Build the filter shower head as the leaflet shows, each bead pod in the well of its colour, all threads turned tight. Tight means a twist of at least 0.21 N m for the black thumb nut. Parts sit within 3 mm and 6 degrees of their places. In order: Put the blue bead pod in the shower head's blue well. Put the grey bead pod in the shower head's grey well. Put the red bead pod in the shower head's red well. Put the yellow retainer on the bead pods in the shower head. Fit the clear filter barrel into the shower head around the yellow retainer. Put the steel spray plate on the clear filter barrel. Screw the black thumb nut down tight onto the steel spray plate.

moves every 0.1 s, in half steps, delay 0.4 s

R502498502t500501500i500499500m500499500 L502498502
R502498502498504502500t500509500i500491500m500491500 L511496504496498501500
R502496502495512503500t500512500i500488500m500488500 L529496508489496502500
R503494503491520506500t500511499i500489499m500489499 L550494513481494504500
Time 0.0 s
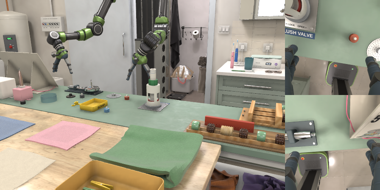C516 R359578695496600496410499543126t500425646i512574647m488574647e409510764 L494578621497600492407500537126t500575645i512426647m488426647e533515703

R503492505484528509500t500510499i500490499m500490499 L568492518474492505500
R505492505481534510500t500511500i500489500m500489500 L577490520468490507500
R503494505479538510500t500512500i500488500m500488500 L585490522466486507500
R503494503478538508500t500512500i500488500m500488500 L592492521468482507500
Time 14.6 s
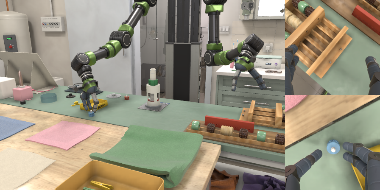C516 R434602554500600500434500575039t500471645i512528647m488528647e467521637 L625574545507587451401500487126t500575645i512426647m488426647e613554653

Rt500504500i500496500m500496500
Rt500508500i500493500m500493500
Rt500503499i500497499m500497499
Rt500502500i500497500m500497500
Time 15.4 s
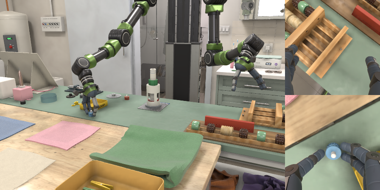C516 R434605555500600500434500575029t500476645i512523646m488523646e467519636 L625574545507587451401500487126t500575645i512426647m488426647e613554653

Rt500505498i500497498m500497498
Rt500508497i500494498m500495498
hold
Rm500494499
Ri500494498
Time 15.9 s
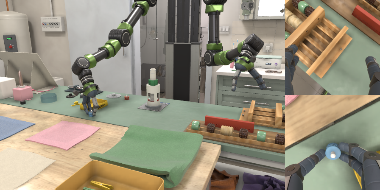C516 R434605555500600500434500575024t500479645i512520646m488520646e467519636 L625574545507587451401500487126t500575645i512426647m488426647e613554653

hold
Rm500494498
hold
hold
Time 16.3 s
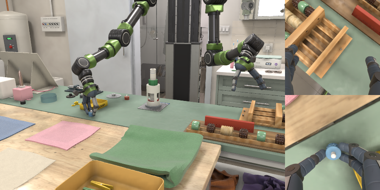C516 R434605555500600500434500575022t500480645i512520646m488519646e467519636 L625574545507587451401500487126t500575645i512426647m488426647e613554653

hold
hold
R503496503
hold
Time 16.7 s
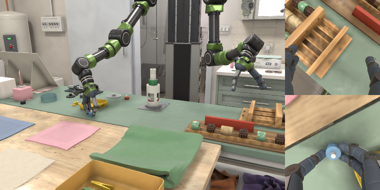C516 R434605555500600500434500575022t500480645i512519646m488519646e467519636 L625574545507587451401500487126t500575645i512426647m488426647e613554653

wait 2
R501472504
R499446506498502502500
R496426520493508505500
R495420536486514507500
R492422556482520508500
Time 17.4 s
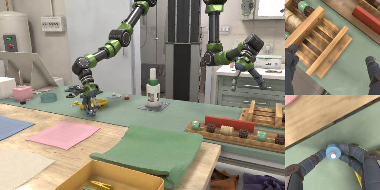C516 R434604555500600500434500575022t500480645i512519646m488519646e467520637 L625574545507587451401500487126t500575645i512426647m488426647e613554653

R488426575475526511500
R483434590471530512500
R483446599468532514500
R480454602470534514500
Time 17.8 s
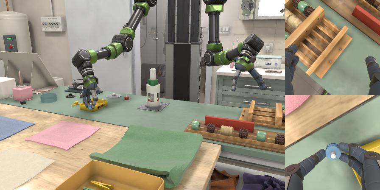C516 R433592558497600495438502579022t500480645i512519646m488519646e473533648 L625574545507587451401500487126t500575645i512426647m488426647e613554653

R480464606473536511500
R479468608476538507500
R479472610481542504500
R478474612486544499500
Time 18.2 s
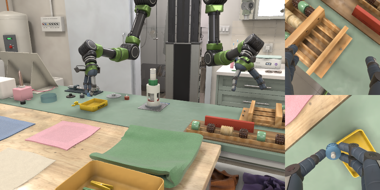C516 R430581573487597479452513587022t500480645i512519646m488519646e483547669 L625574545507587451401500487126t500575645i512426647m488426647e613554653

R476476612491546496500
R476476612493546492500
R477476610493546492500
R479476608493546492500
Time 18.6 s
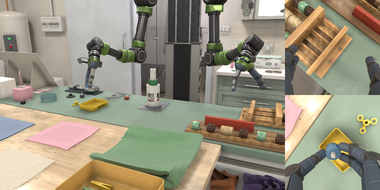C516 R426575591477592470474524593022t500480645i512519646m488519646e494553685 L625574545507587451401500487126t500575645i512426647m488426647e613554653

R479478608495546493500
R481480608498546489500
R480482606503544486500
R480488604506542483500
